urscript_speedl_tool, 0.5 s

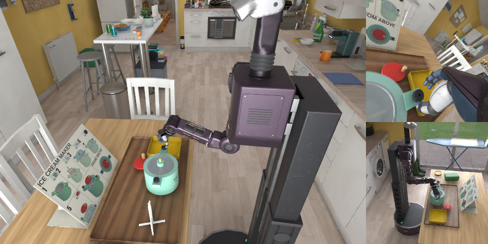R -115 780 958, 0 100 0, -54 0 84, 36, tips 12 15 104, 20 64 105, 5 64 105, -8 34 55, -18 33 50. Base. Camera 956, -1 56 83, 100 2 0

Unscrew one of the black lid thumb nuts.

speedl(in_tool([0.003, 0.001, 0.041, 0.01, 0.00, 0.32]), a=5)
rq_move(138)
set_thumb([0.000, 0.000, 0.000])
set_index([0.000, 0.000, 0.000])
set_middle([0.000, 0.000, 0.000])
set_ring([0.000, 0.000, 0.000])
set_little([0.000, 0.000, 0.000])
set_base([0.000, 0.000, 0.000])
